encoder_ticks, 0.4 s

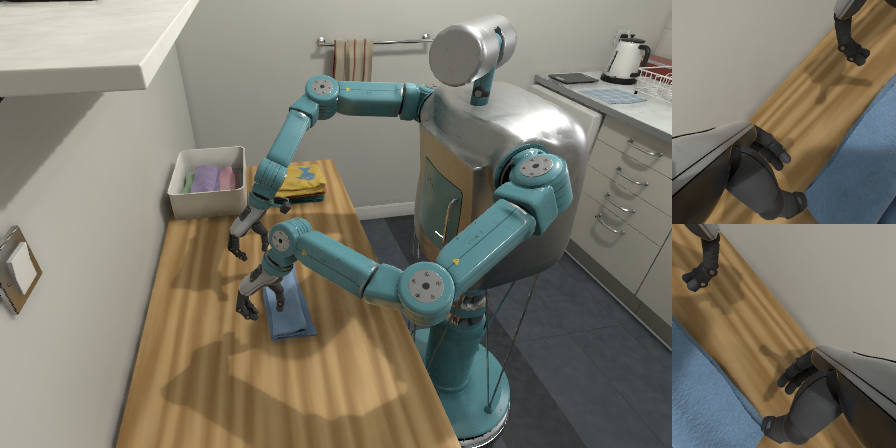R joints 105 18 -123 77 78 -45 62, 607 -106 80, -17 -2 -99, 98 14 -17, 42, tips 15 18 124, 21 75 125, 4 76 125. L joints 70 23 -64 80 44 -77 41, 598 116 81, -18 2 -98, -97 15 18, 42, tips 15 -18 124, 21 -75 125, 4 -75 125. Torso joints 278. Base. Camera 613 806 772, -21 -80 -56, -97 25 0
3248,2256,646,2922,2932,1537,2748,42,15,18,124,21,75,125,4,76,125,2840,2310,1319,2959,2550,1170,2517,42,15,-18,124,21,-75,125,4,-75,125,278,0,0,2048

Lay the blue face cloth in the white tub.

3241,2254,645,2919,2928,1540,2751,42,15,18,124,21,75,125,4,76,125,2845,2311,1300,2952,2556,1185,2524,42,15,-18,125,21,-75,125,4,-75,125,277,0,0,2048
